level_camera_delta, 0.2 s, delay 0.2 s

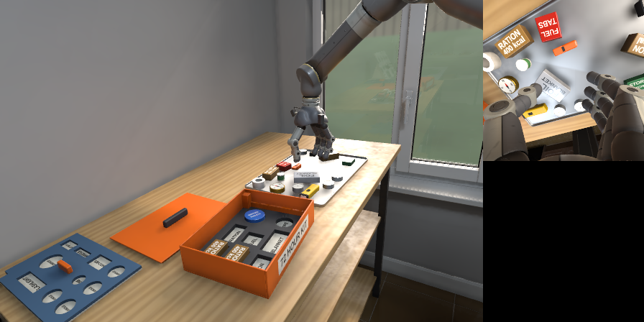R 210 394 1063, -5 100 -3, 89 6 44, 81, tips 0 -53 176, 30 50 178, 0 51 178, -30 50 178. Base. Camera 484, -3 35 94, 100 9 0

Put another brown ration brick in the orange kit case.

R559509582502513497499t500500500i500500500m500500500r500500500
